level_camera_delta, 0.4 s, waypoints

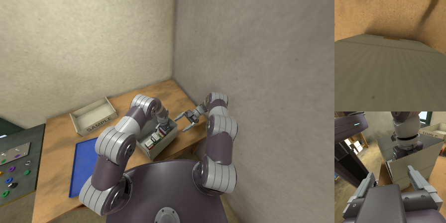R 90 701 406, -82 28 -50, -51 4 86, 94. L -31 799 416, 0 100 -1, 68 -1 -73, 90. Base. Camera 868, 0 80 60, 100 0 0

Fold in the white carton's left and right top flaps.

R500500500500500500500 L501348500500500500500 B500500500
